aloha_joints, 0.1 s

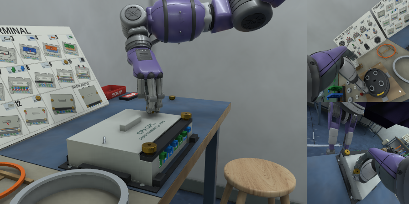R joints 60 32 -52 71 89 -95 -102, 423 -158 74, 0 -1 -100, -65 76 0, 16, tips 15 30 124, 24 60 125, 6 60 125, -10 40 61. L joints 64 91 -57 125 62 -54 43, 412 353 255, 0 0 -100, -100 0 0, 96, tips 15 12 123, 21 -106 124, 4 -106 125, -13 -107 122. Torso joints 511. Base. Camera 156 400 245, 41 -88 -25, -91 -42 -1
[1.118, 1.584, -0.999, 2.176, 1.076, -0.951, 0.757, 1.00, 0.015, 0.012, 0.123, 0.021, -0.106, 0.124, 0.004, -0.106, 0.125, -0.013, -0.107, 0.122, 1.041, 0.561, -0.916, 1.243, 1.546, -1.663, -1.784, 0.16, 0.015, 0.030, 0.124, 0.024, 0.060, 0.125, 0.006, 0.060, 0.125, -0.010, 0.040, 0.061, 0.511, 0.000, 0.000, 0.000]

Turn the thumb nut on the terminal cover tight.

[1.118, 1.584, -0.999, 2.176, 1.076, -0.951, 0.757, 1.00, 0.015, 0.012, 0.123, 0.021, -0.106, 0.124, 0.004, -0.106, 0.125, -0.013, -0.107, 0.122, 0.882, 0.682, -0.792, 1.460, 1.517, -1.397, -1.354, 0.01, 0.016, 0.040, 0.122, 0.023, 0.056, 0.123, 0.006, 0.056, 0.123, -0.010, 0.041, 0.059, 0.511, 0.000, 0.000, 0.000]
